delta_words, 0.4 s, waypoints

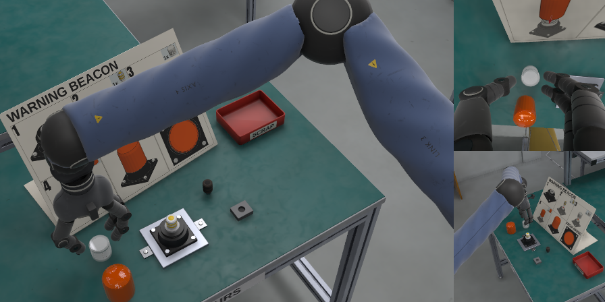R -270 1014 659, 0 100 0, 83 0 56, 51, tips 0 -37 177, 15 36 178, -15 36 178. Camera 1080, 0 75 66, 100 1 0

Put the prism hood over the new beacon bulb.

R down 30 tipaway 0 close 1t500500499i500500500m500500500
